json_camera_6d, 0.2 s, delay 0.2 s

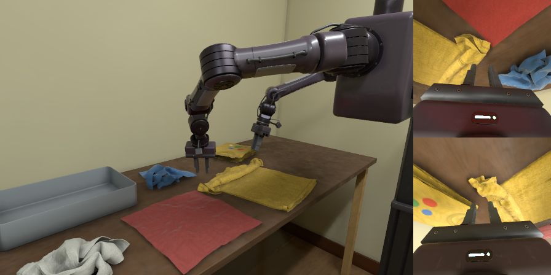R 246 52 1375, -29 95 11, 31 20 -93, 27. L -17 127 1067, 6 85 53, -99 -1 12, 28. Base. Camera 1271, 2 -97 -25
{"right": {"position": [0.246, 0.052, 1.375], "rotation": [0.906, 0.233, 0.353, 0.309, 0.205, -0.929], "gripper": 0.027}, "left": {"position": [-0.017, 0.127, 1.067], "rotation": [-0.107, 0.532, -0.840, -0.992, -0.007, 0.122], "gripper": 0.028}, "base": [0.000, 0.000, 0.000]}

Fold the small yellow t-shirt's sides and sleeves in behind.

{"right": {"position": [0.217, 0.059, 1.338], "rotation": [0.945, 0.296, 0.136, 0.065, 0.237, -0.969], "gripper": 0.024}, "left": {"position": [0.007, 0.119, 1.091], "rotation": [0.127, 0.533, -0.836, -0.991, 0.032, -0.131], "gripper": 0.025}, "base": [0.000, 0.000, 0.000]}
